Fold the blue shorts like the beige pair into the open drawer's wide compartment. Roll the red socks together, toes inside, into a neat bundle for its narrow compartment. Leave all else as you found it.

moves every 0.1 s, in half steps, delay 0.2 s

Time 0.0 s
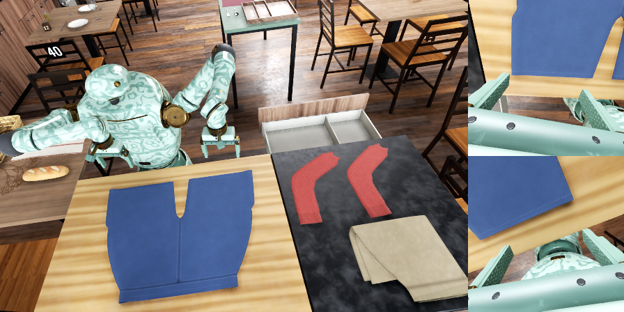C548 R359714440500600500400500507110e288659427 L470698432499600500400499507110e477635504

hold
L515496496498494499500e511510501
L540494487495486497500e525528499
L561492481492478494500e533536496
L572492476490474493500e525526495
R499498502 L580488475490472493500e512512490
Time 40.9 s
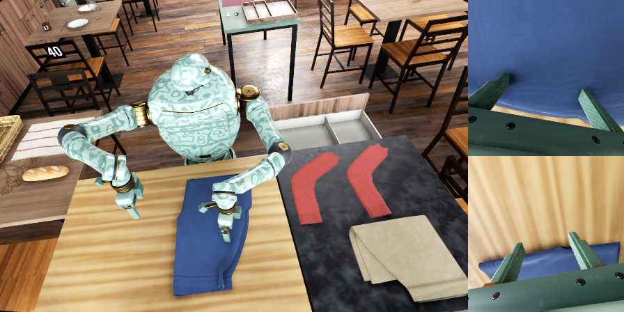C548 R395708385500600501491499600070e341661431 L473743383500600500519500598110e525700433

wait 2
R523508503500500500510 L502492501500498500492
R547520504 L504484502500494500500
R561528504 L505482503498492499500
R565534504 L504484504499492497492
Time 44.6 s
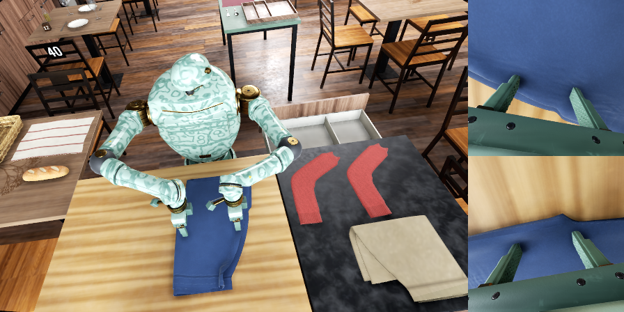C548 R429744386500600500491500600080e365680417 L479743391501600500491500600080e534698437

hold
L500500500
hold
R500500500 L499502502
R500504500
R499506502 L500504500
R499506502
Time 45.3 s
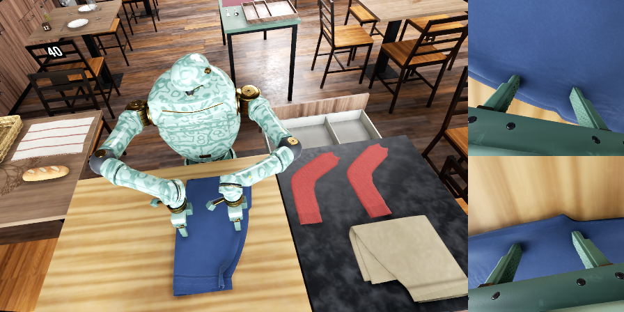C548 R429744386500600500491500600080e365680417 L479743391501600500491500600080e534698437

R500506500 L499504502
R500506500 L500506500
hold
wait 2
R500506500500500500492 L499506502500500500492
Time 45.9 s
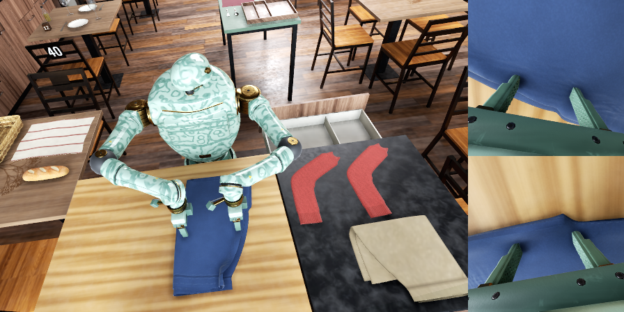C548 R429744386500600500491500600080e366681417 L479744390500600500491500600080e534698437

hold
L500506500500500500492
R500506500500500500492
L500506500500500500492
R500508500500500500492
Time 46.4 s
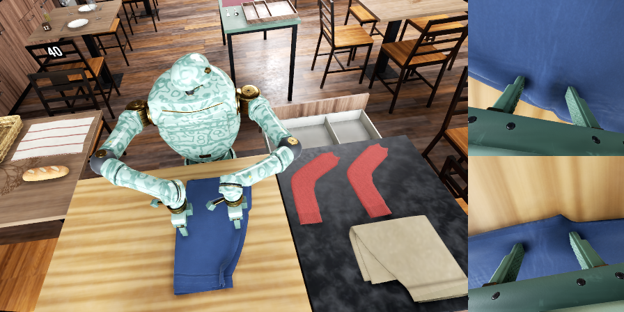C548 R429744386500600500491500600072e366681417 L479744391500600500491500600065e534698437

L500506500500500500492
R500506500500500500492
L503506499500500500492
R498506499500500500492
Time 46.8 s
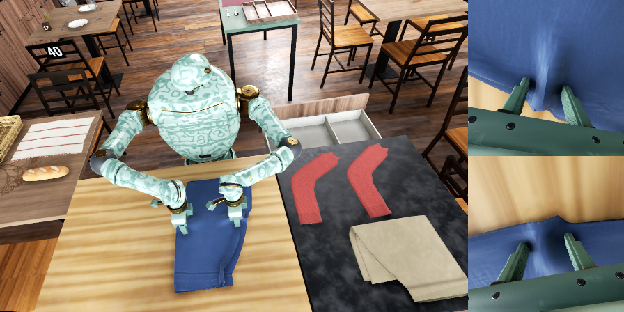C548 R429744386500600500491500600057e366681417 L479744391500600500491500600050e534698437

L500508500500500500492
R499508502500500500492
L500506500500500500492
R500506500500500500492
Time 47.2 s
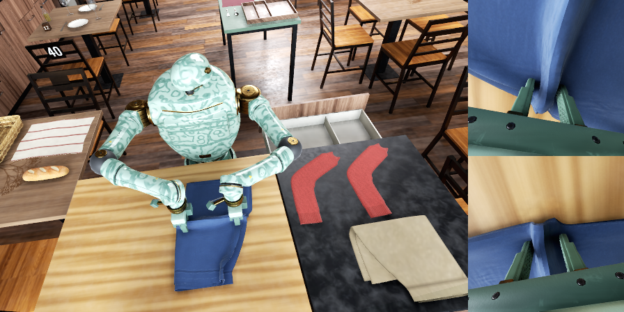C548 R429744386500600500491500600042e365681417 L479744391500600500491500600035e534699437

L502508501501500498492
R498508499500500500492
L502506501502500501492
R500506500500500500492
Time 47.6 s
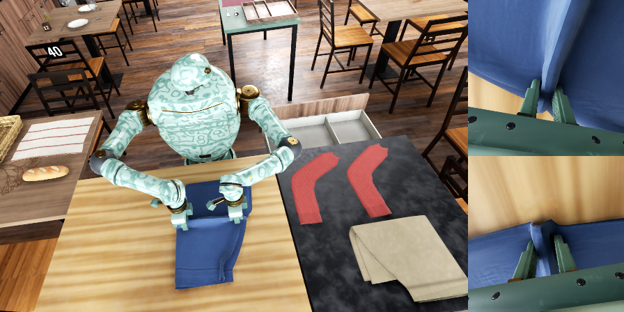C548 R429744386500600500491500600027e365681417 L479743390500600499491501600020e534698437

L500508500500500500494
R498508499499500502494
L501506503501500498495
R498508499500500500496
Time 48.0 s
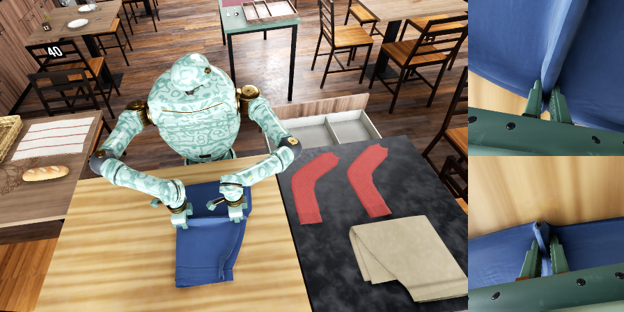C548 R429744386500600500491500600014e365681417 L479743390500600499491501600012e535698437

L499508502503500499496
hold
R498506499 L500508500502500501497
R498506499502500501497 L500506500502500501497
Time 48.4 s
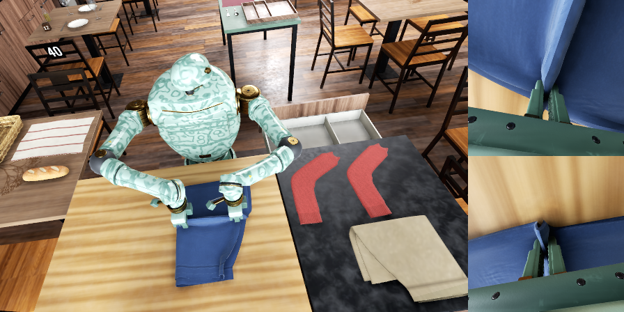C548 R429744386500600499491501600009e365681417 L479743390500600499491501600009e534698437

R498508499502500501497 L501506503501500498497
R500508500500500500497 L501508503501500498497
hold
R498506499499500502497 L500506500
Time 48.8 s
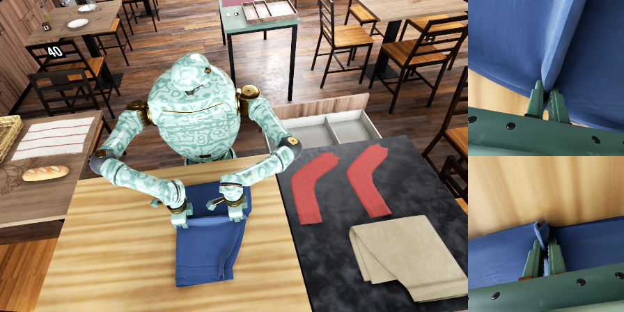C548 R429744386500600500491500600009e365681417 L479743390500600499491501600009e535698437

hold
R498508499500500500497 L499508502502500501497
L499508502502500501497
L502506501
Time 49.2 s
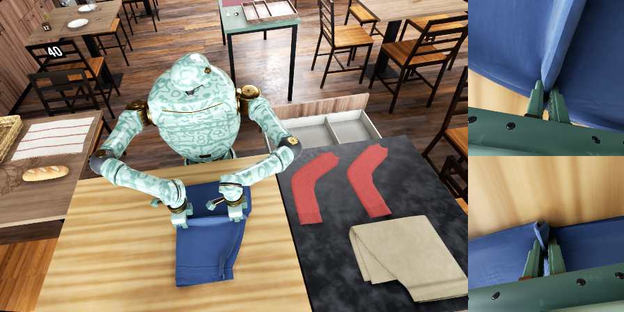C548 R429744386500600500491500600009e365681417 L479743390500600499491501600009e534698437

R498506499502500501497
hold
R500508500499500502497 L499508502501500498497
L499508502501500498497
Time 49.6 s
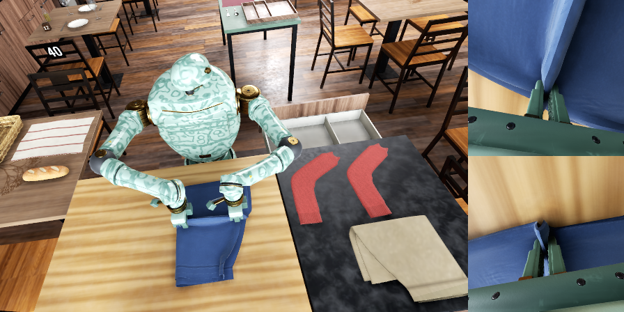C548 R429744386500600500491500600009e365681417 L479743390500600500491500600009e535698437

R498506499500500500497
R498506499500500500497
R498508499500500500497
hold
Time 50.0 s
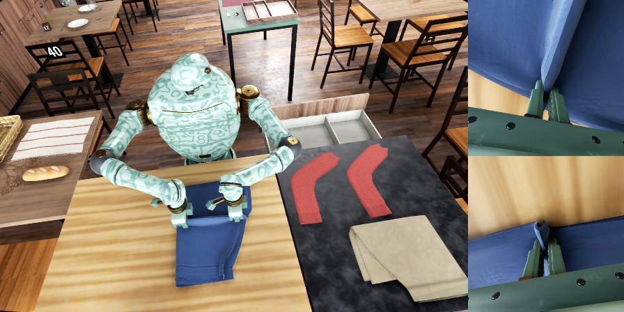C548 R429744386500600500491500600009e365681417 L479743390500600499491501600009e534698437

hold
R498490499 L500490500500500500500
R498474499 L500474500
R499458502497498501497 L501460503498500499497
R499450502496498500497 L501452503498500499497
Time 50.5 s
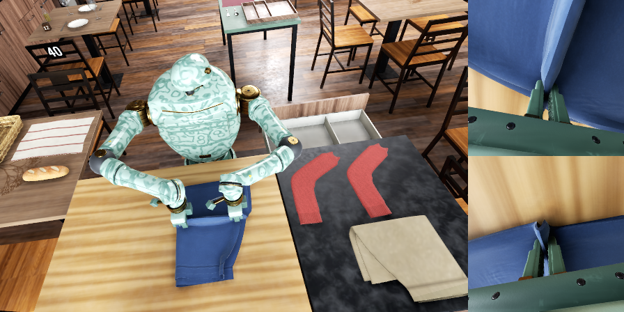C548 R429742386500600500491500600008e365680417 L479742390500600499491501600009e535697437

R499446502497500501497 L499446502497500501497
R499446502498500499497 L500444500497500501497
R501442503498498499497 L502442501498500499497
R499438502497500501497 L499438502498500499497
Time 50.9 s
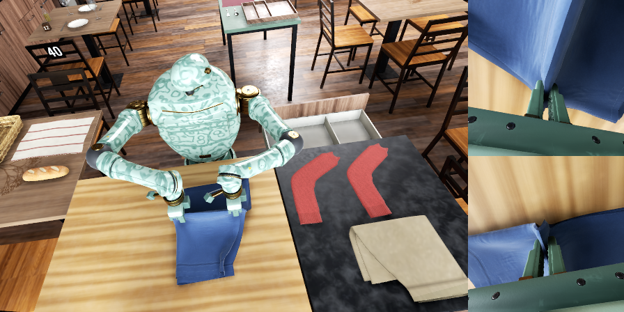C548 R429732386500600498491502600008e365674418 L479731390500600498491502600008e535691436

R500436500496500500497 L499436502496500500497
R500436500496498500497 L499436502496500500497
R499436502494500499497 L499436502494500499497
R499438502491500500497 L499438502492500498497
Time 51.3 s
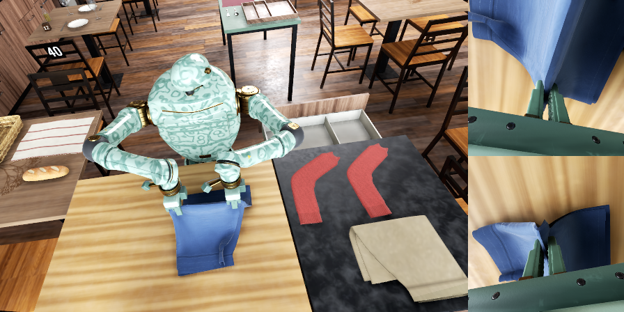C548 R429718386500600495490505599008e365666420 L479717390500600495491505599008e535681437

R499438502491500500497 L499438502491500500497
R501438503491500500497 L502438501491500500497e498466508
R501440503491500500497 L501440503492500498497e495468506
R499442502491500500497 L499442502492500498497
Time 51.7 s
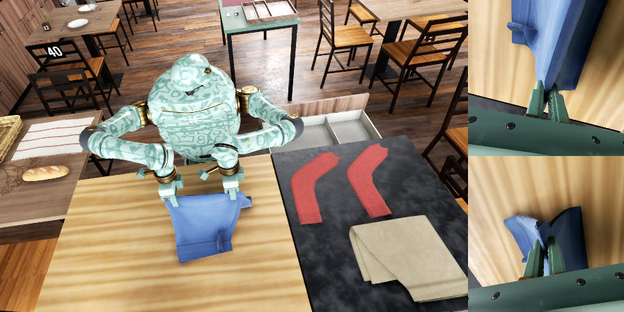C548 R429704386501599489491511599008e365658423 L479704390501599489491511599008e534672438

R499448502494500499497 L499446502494500499497
R499450502494500499497 L499450502493500501497
R499454502494500499497 L502454501492500498500
R501462503494500499497 L501462503494500499497
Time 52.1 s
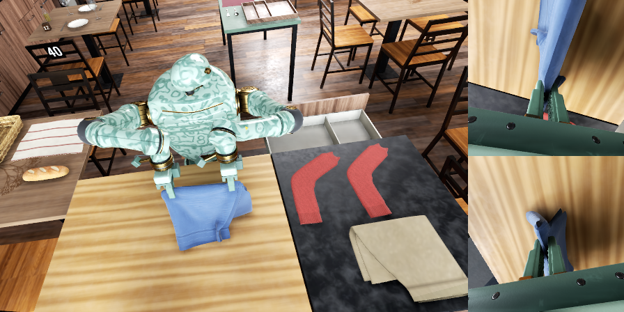C548 R429692386501599483491517598008e366651427 L479691390501599484491517598008e533664440

R499478502496498500497 L499478502
R499492502497498501497
R500498500500500500497
R499498502500500500497
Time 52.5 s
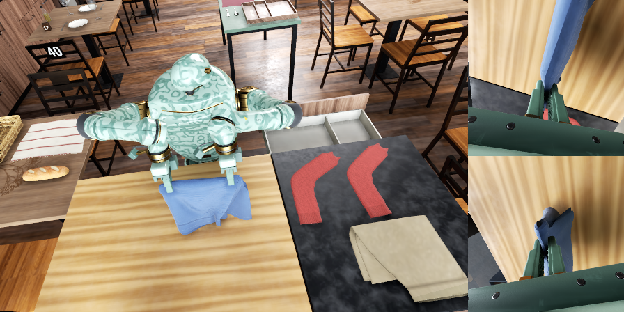C548 R429685386502598480490521597008e366647429 L479685391502598480491520598008e532660441

R499500502500500500497
R499498502500500500497
R499498502500500500497
hold
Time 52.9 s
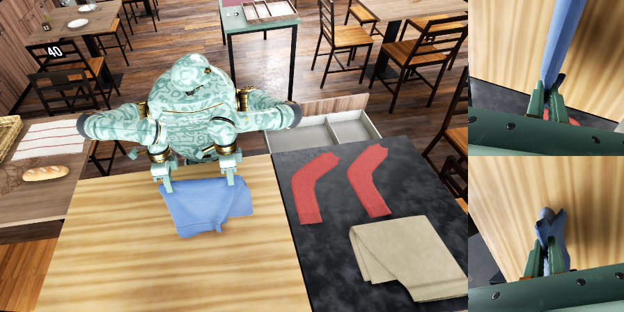C548 R429686386502598480490520597008e366647429 L479685390502598480491520598008e532660441

hold
hold
hold
hold
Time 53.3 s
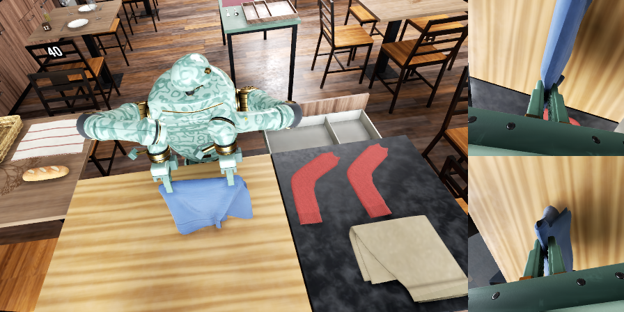C548 R429686386502598480490520597008e366647429 L479685390502598480491520598008e532660441

hold
hold
hold
hold
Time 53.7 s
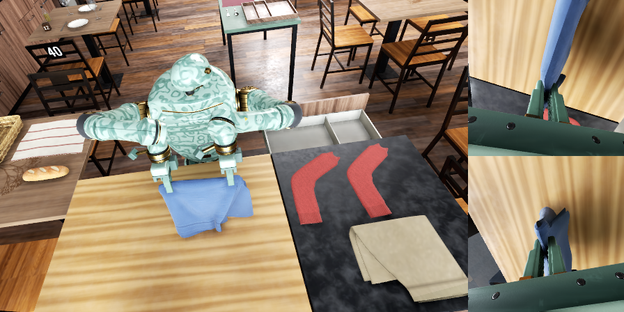C548 R429686386502598480490520597008e366647429 L479685390502598480491520598008e532660441

hold
hold
hold
hold
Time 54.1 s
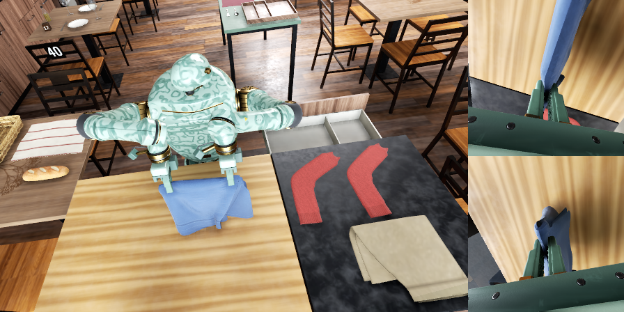C548 R429686386502598480490520597008e366647429 L479685390502598480491520598008e532660441

hold
B495500500
B487500500
B477500500
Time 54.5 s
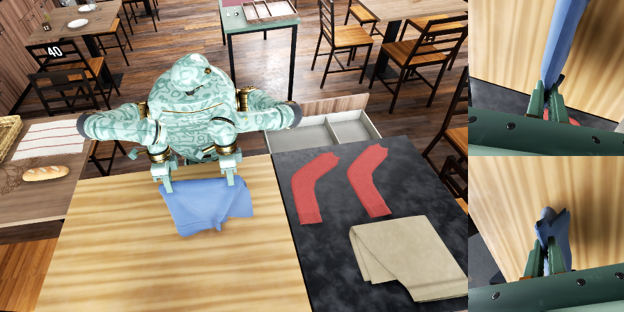C548 R429686386502598480490520597008e366647429 L479685390502598480491520598008e532660441

B469500500
B461500500
B453501500
B447501500
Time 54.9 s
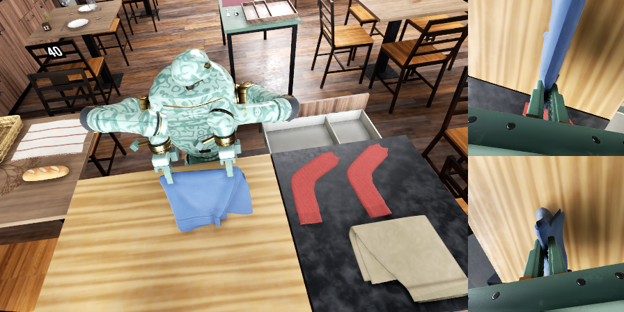C548 R428686397502598480490520597008e365647438 L478685402502598480491520598008e531660450

B441500500
B437500500
B435501500
B434501500
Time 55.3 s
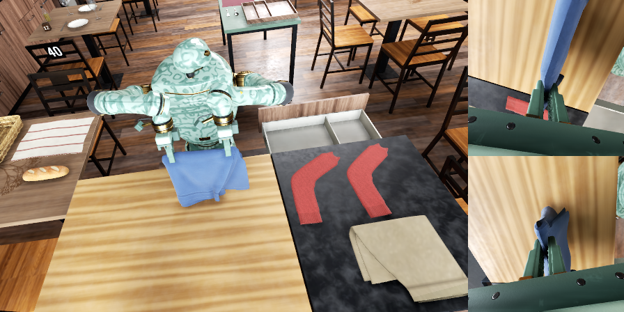C548 R426686418502598480490520597008e363647461 L476685423502598480491520598008e529660473

B433500500
B433500500
B436501500
B440501500
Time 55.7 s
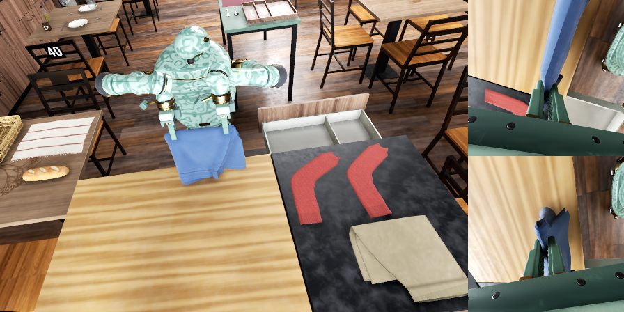C548 R424686447502598480490520598008e361647491 L474686452502598480491520598008e527660503

R501500498500500500497 B444500500
B450500500
L499496502 B457500500
B465500500
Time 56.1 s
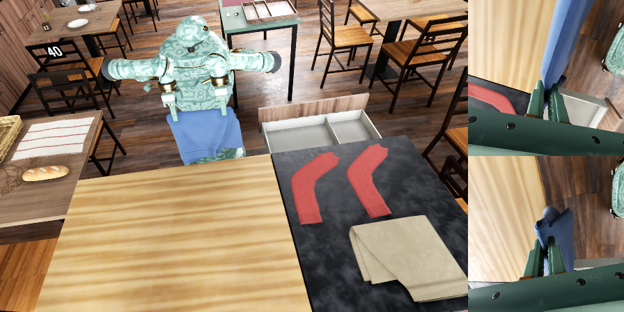C548 R421685477502598480490520597008e358647518 L471685482502598480491520598008e524660530

B474500500
B482501500
B491501500
B498502500
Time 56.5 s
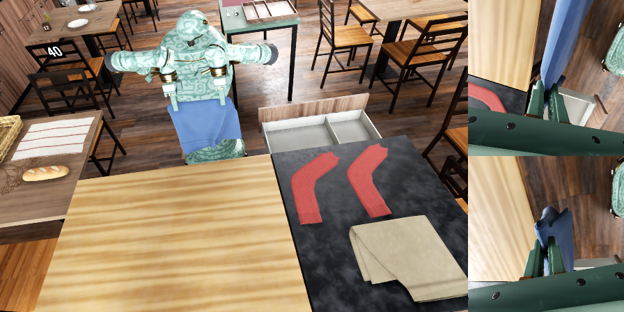C548 R420685492502598480490520597008e357647534 L470685496502598480491520598008e523659546

B501508500
B501517500
B500525500
B500532500
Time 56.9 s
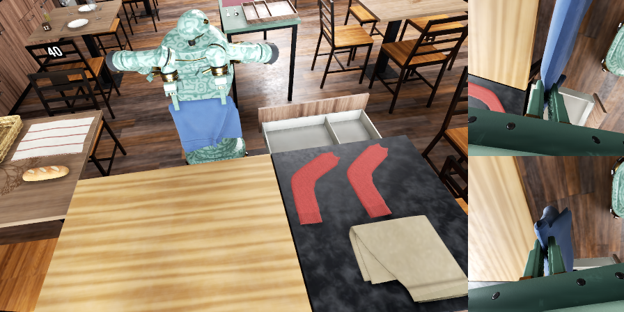C548 R421686492502598480490520598008e358647536 L472685497502598480491520598008e524660548

B500539500
B500544500
R504498502499500502500 B500550500
R503498504 B500555500
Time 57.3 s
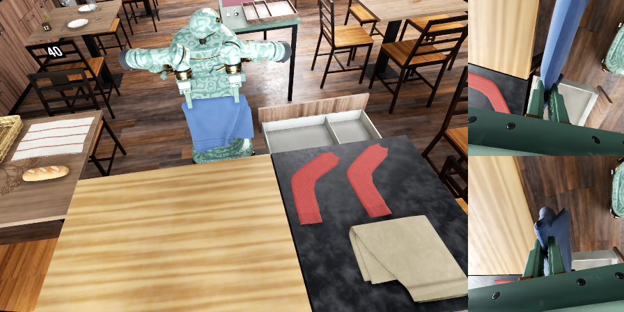C548 R435686494502598480490520597008e372647537 L485685499502598480491520598008e538659549

B500559500
B500562500
B500566500
R502496501500500500497 B500566500
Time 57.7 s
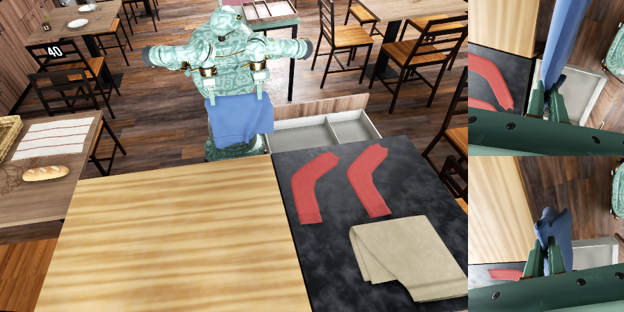C548 R459686496501598480490520597008e396647540 L509685501502598480491520598008e562659552

B500566500
B500565500
B500564500
R501498503 B500561500
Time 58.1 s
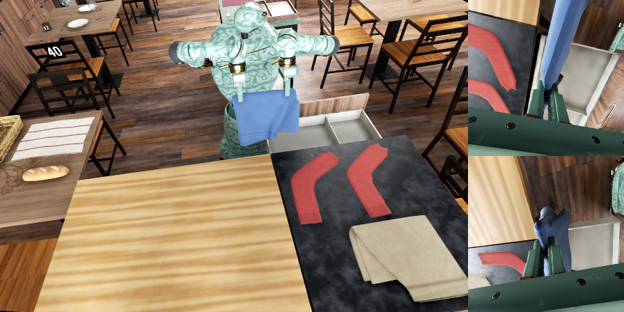C548 R488686499501598480490520598008e425647542 L538685504502598480491520598008e591659555

B500558500
B500553500
B500548500
B500543500
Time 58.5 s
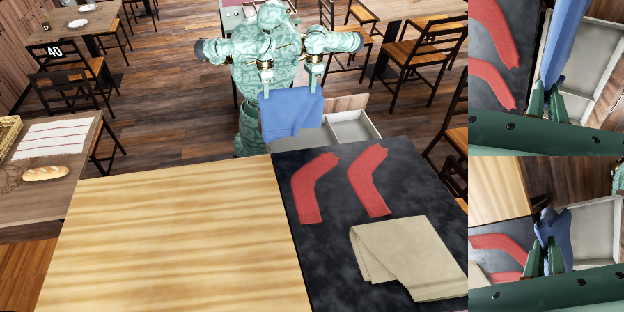C548 R519686502501598480490520598008e453647545 L569685507501598480491520598008e619660557

B500536500
B500529501
B500522500
B500514500
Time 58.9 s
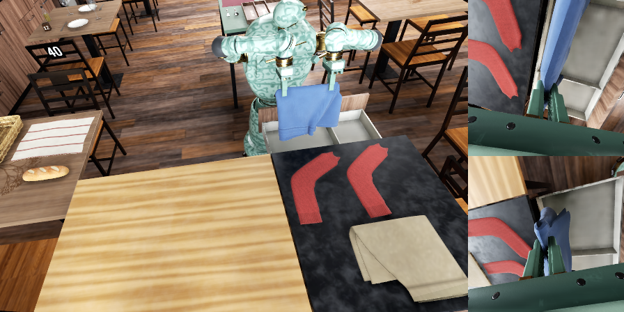C548 R535686503501598480490520598008e472647547 L585685508501598480491520598008e638660559

B500506500
hold
hold
hold
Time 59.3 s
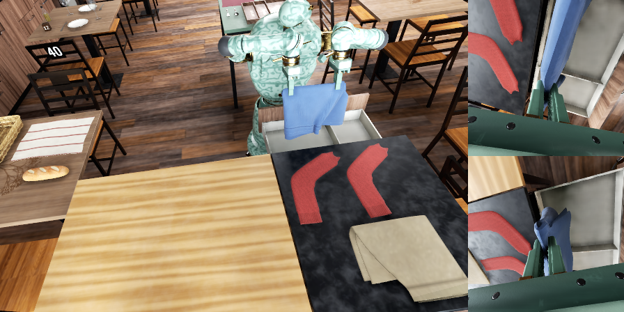C548 R542686504501598480490520598008e479647547 L592685509501598480491520598008e645660560

hold
hold
L499498502
hold
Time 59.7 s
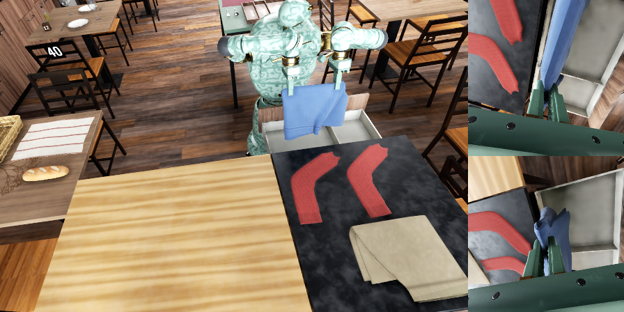C548 R542686504501598480490520598008e479647547 L592685509502598480491520598008e645660560

hold
hold
hold
hold
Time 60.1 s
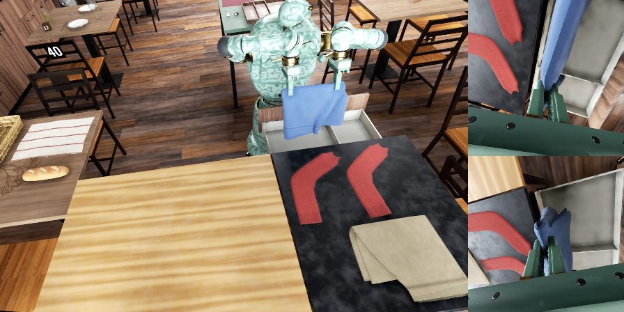C548 R542686504501598480490520598008e479647547 L592685509502598480491520598008e645660560

hold
hold
hold
hold
hold
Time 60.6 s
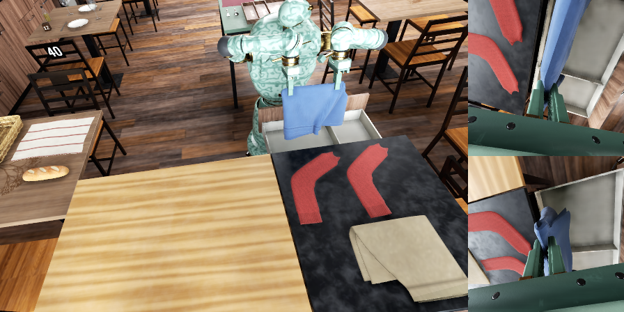C548 R541686504501598480490520598008e479647547 L592685509502598480491520598008e645660560

R500500500 L500500500
R500512496 L500512496
R499526488 L499526488
R498536481 L500536482
R499540479498500499500 L501542480
